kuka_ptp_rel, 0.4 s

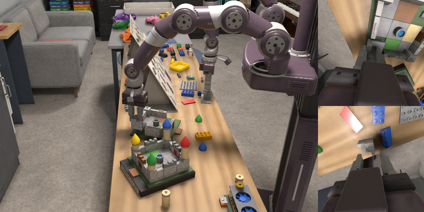R joints -14 27 45 112 -1 -4 10, 304 -128 87, 0 0 -100, 9 -100 0, 48. L joints 7 62 20 61 1 37 -100, 551 244 71, 0 -1 -100, -100 4 0, 25. Torso joints 805. Base. Camera 154 1337 770, 23 -84 -48, -97 -26 0

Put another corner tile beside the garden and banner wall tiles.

L: PTP_REL {A1 -0.50, A2 1.52, A3 0.82, A4 -0.29, A5 0.05, A6 -2.05, A7 0.44}
L: GRIP(0.0)
